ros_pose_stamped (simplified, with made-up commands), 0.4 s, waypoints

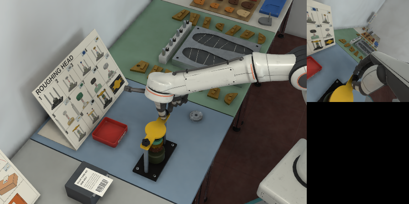R 577 244 205, -1 0 -100, 44 -90 0, 20, tips 21 45 177, 34 87 178, 8 84 177, -14 57 85, -30 57 77. Base. Camera -92 1006 1350, 47 -49 -73, -72 -69 0
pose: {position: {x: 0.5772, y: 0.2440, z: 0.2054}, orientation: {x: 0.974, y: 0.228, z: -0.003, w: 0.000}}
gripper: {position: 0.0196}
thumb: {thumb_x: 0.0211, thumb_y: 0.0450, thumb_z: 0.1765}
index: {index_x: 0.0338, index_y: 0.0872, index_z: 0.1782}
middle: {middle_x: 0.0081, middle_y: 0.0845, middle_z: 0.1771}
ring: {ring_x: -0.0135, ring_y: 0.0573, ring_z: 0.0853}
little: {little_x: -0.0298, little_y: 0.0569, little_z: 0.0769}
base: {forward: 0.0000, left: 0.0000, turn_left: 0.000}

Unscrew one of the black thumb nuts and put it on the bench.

pose: {position: {x: 0.5775, y: 0.2426, z: 0.2057}, orientation: {x: 0.821, y: 0.571, z: 0.000, w: -0.001}}
gripper: {position: 0.0049}
thumb: {thumb_x: 0.0233, thumb_y: 0.0604, thumb_z: 0.1725}
index: {index_x: 0.0326, index_y: 0.0792, index_z: 0.1761}
middle: {middle_x: 0.0081, middle_y: 0.0796, middle_z: 0.1751}
ring: {ring_x: -0.0146, ring_y: 0.0585, ring_z: 0.0807}
little: {little_x: -0.0300, little_y: 0.0582, little_z: 0.0733}
base: {forward: -0.0001, left: 0.0001, turn_left: 0.000}
